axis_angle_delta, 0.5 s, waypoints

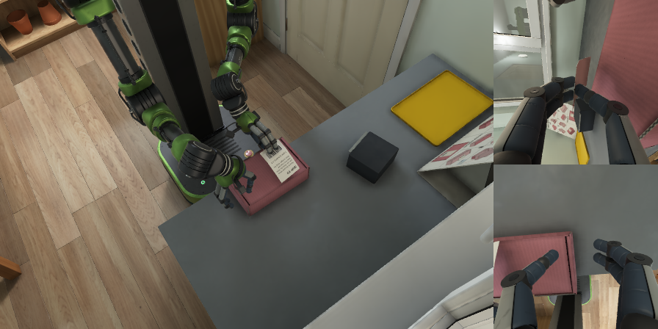R 592 -139 846, 18 -1 -98, 0 -100 0, 52, tips 0 -35 145, 12 35 147, -12 34 147. L 526 27 865, 97 9 -22, -22 -2 -98, 0, tips 0 6 144, 12 -7 146, -12 -7 146. Base. Camera 1065 -318 1845, -47 22 -86, 55 83 -9

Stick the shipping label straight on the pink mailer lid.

right position: 0.0 0.0 0.0; thumb: 0.0 0.1 0.0; index: 0.0 0.0 0.0; middle: 0.0 0.0 0.0
left position: -2.1 -3.4 -0.8; rotation: -0.01 -0.03 -1.00 5.5; thumb: 0.0 -0.6 -0.3; index: 0.0 0.5 -0.2; middle: 0.0 0.6 -0.3
base: 0.0 0.0 0.0
